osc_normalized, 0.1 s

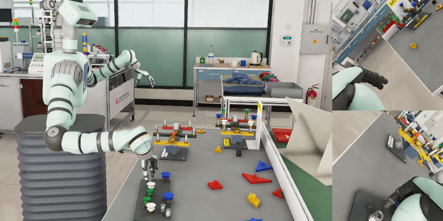R 357 -463 839, 0 0 -100, 58 81 0, 18, tips 13 18 105, 13 60 106, 6 36 62. L 400 411 1038, 0 0 -100, -98 17 0, 81, tips 13 10 103, 18 -89 104, 3 -90 105. Base. Camera 252 -1683 1382, 13 96 -23, 99 -13 1

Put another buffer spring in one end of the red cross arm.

[0.001, -0.002, -0.015, 0.000, 0.000, 0.000, 0.75, 0.000, 0.012, 0.000, 0.000, -0.014, 0.000, 0.000, 0.000, 0.000, 0.000, 0.000, 0.000, 0.000, 0.000, 0.000, -1.00, 0.000, 0.000, 0.000, 0.000, 0.000, 0.000, 0.000, 0.000, 0.000, 0.000, 0.000, 0.000]
